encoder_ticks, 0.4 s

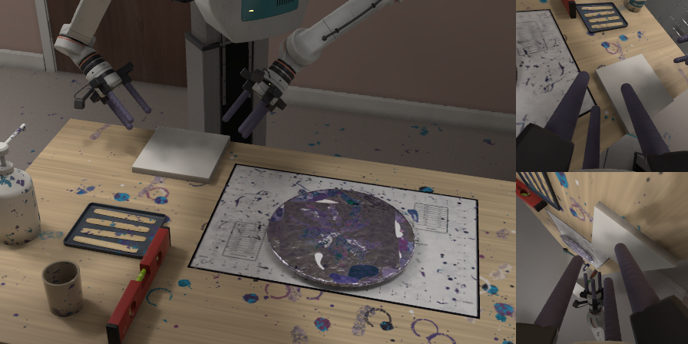R joints 135 30 -74 138 -127 107 -130, 272 -491 107, 74 29 -61, -54 -30 -79, 58. L joints 104 5 65 106 60 19 65, 455 -299 120, 8 -77 -63, -83 -40 39, 58. Torso joints 704. Camera 1768 -1075 1063, -69 44 -58, 53 85 2
3587,2384,1206,3613,598,3262,574,58,3233,2107,2793,3250,2726,2265,2789,58,704

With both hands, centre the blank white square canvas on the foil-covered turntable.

3559,2426,1245,3605,623,3244,587,58,3145,2061,2816,3218,2590,2339,2844,58,704
